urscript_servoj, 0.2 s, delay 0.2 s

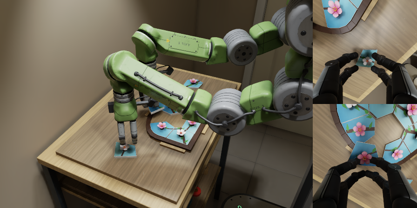R joints -31 20 36 50 131 133 29, 530 71 920, 1 0 -100, -69 72 -1, 14, tips 18 -15 146, 18 15 145, -18 6 142, -18 -5 142. L joints 7 -2 47 68 119 148 56, 510 252 918, -1 0 -100, -56 83 1, 31, tips 19 24 147, 18 -24 147, -18 -24 147, -18 24 146. Torso joints 763. Base. Camera 112 830 1566, 36 -71 -60, -90 -44 -2
servoj([-0.5429, 0.3451, 0.6283, 0.8676, 2.2813, 2.3163, 0.4995]) # right
rq_move(227) # right
set_thumb([0.018, -0.015, 0.146]) # right
set_index([0.018, 0.015, 0.145]) # right
set_middle([-0.018, 0.006, 0.142]) # right
set_ring([-0.018, -0.005, 0.142]) # right
servoj([0.1225, -0.0413, 0.8216, 1.1839, 2.0803, 2.5906, 0.9845]) # left
rq_move(192) # left
set_thumb([0.019, 0.024, 0.147]) # left
set_index([0.018, -0.024, 0.147]) # left
set_middle([-0.018, -0.024, 0.147]) # left
set_ring([-0.018, 0.024, 0.146]) # left
set_torso([0.763])
set_base([0.000, 0.000, 0.0000])

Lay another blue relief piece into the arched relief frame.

servoj([-0.5719, 0.3134, 0.5766, 0.9639, 2.2577, 2.3548, 0.9322]) # right
rq_move(255) # right
set_thumb([0.018, 0.003, 0.138]) # right
set_index([0.018, -0.009, 0.134]) # right
set_middle([-0.018, -0.009, 0.134]) # right
set_ring([-0.018, 0.010, 0.134]) # right
servoj([0.1703, 0.1004, 0.7057, 1.1092, 2.1793, 2.4688, 0.9568]) # left
rq_move(191) # left
set_ring([-0.018, 0.024, 0.147]) # left
